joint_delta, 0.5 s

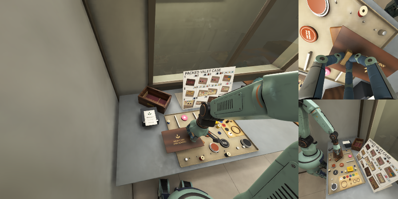R joints 3 7 136 1 28 -109, 305 -19 78, 0 0 -100, -25 97 0, 7, tips 0 -18 146, 6 6 143, -6 6 143. Torso joints 268. Base. Camera 51 217 665, 66 6 -75, 9 -100 0

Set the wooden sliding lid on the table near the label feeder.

R286495516445501762493t500521489i485488488m515488488 B500500500
